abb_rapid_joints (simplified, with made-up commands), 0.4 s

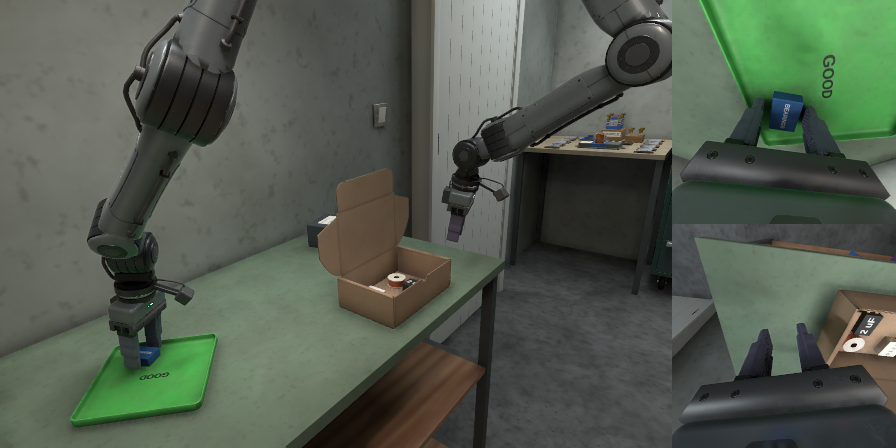R joints -40 5 -4 104 -4 -53 -20, 193 -236 103, 17 3 -98, -48 87 -6, 34. L joints -5 30 -3 53 -29 -37 70, 312 501 23, 11 9 -99, -68 74 0, 52. Torso joints 774. Base. Camera -459 555 483, 79 -52 -32, -57 -82 -6
T_ROB_R: MoveAbsJ [-39.6,5.2,-3.5,103.5,-4.1,-53.3,-19.7], v10, fine, tool0;
T_ROB_R: g_MoveTo 34.4;
T_ROB_L: MoveAbsJ [-4.5,29.7,-3.4,53.5,-29.3,-36.5,70.2], v10, fine, tool0;
T_ROB_L: g_MoveTo 52.3;
Set_torso [774.1];
Set_base [0.0,0.0,0.0];

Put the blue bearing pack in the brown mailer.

T_ROB_R: MoveAbsJ [-39.6,5.2,-3.5,103.5,-4.1,-53.4,-19.6], v10, fine, tool0;
T_ROB_L: MoveAbsJ [-4.2,29.5,-3.8,52.6,-28.8,-36.1,69.8], v10, fine, tool0;
T_ROB_L: g_MoveTo 49.3;
